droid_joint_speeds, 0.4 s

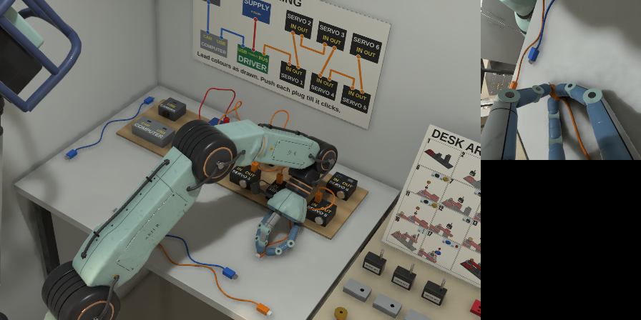R joints 19 34 74 -8 104 -16, 383 -181 3, -72 5 -69, 69 -5 -72, 20, tips 0 -26 144, 11 -8 141, -12 -7 141. Torso joints 56. Base. Camera -564 -673 1152, 66 40 -64, 56 -83 5

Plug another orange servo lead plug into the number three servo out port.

[0.01, -0.07, -0.05, -0.01, 0.12, -0.03, 0.81, 0.000, 0.000, 0.000, 0.000, 0.000, 0.000, 0.000, 0.000, 0.000, 0.000, 0.000, 0.000, 0.000]
